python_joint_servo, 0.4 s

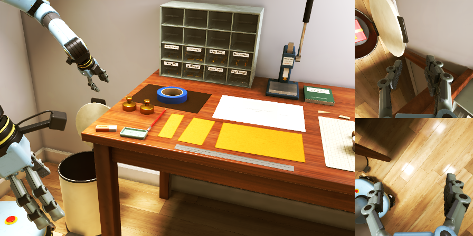R joints 43 11 83 29 -105 146, 620 -251 827, 26 30 -92, 65 -75 -7, 104. L joints -31 67 123 20 -88 24, 267 556 710, 7 58 -81, 21 79 58, 46. Torso joints 344. Camera 972 -643 1229, -25 86 -44, 95 30 3
right.servo_j([0.755, 0.194, 1.450, 0.506, -1.839, 2.547])
right.gripper.move(0.104)
left.servo_j([-0.542, 1.173, 2.138, 0.352, -1.531, 0.424])
left.gripper.move(0.046)
torso.move(0.344)

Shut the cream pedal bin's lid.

right.servo_j([0.755, 0.194, 1.450, 0.504, -1.839, 2.547])
left.servo_j([-0.588, 1.032, 1.975, 0.279, -1.412, 0.516])
